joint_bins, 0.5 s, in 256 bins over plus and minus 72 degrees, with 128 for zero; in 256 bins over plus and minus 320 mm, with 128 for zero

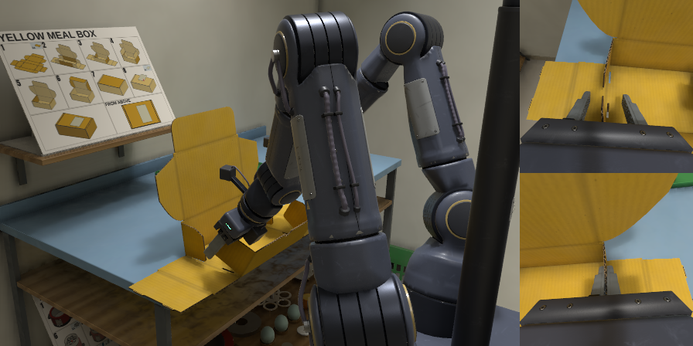R joints -26 26 -35 115 -15 4 8, 534 -239 872, 60 0 -80, 0 -100 0, 2. L joints -55 37 -19 117 -80 28 108, 463 -5 878, 64 0 -77, 0 -100 0, 56. Torso joints 429. Base. Camera -161 714 1346, 56 -77 -31, -81 -59 1

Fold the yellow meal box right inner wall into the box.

128 128 128 128 128 128 128 1 136 137 128 117 127 123 124 130 128 128 128 128
